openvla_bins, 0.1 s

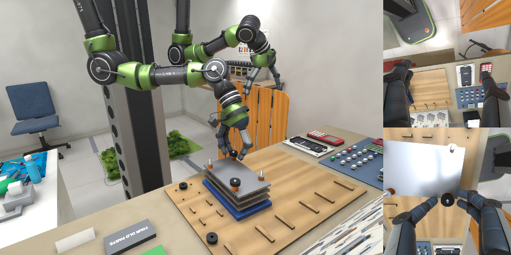R 126 73 669, 6 92 38, -58 -27 76, 36, tips 0 -27 145, 12 27 147, -12 26 147. L 285 -155 896, 7 92 37, 96 -16 22, 126, tips 0 75 145, 12 -74 147, -12 -74 147. Base. Camera 429, -7 -93 -37

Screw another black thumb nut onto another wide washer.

128 128 128 128 128 128 74 128 128 128 128 128 128 128 128 128 128 128 128 128 128 128 255 128 128 128 128 128 128 128 128 128 128 128 128
